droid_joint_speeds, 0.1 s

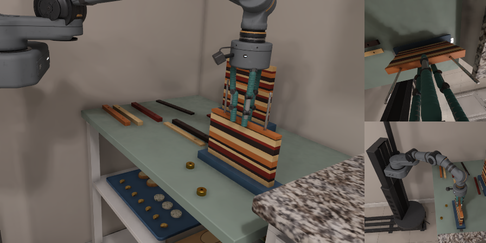R joints -12 37 64 46 -24 83 -100, 671 -177 170, 0 0 -100, 78 -63 0, 32. Torso joints 839. Base. Camera 312 -924 442, 24 91 -34, 97 -23 5

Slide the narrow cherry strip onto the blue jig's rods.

[0.02, -0.02, 0.01, -0.02, 0.00, 0.01, 0.00, 0.81, 0.000, 0.000, 0.000, 0.00]
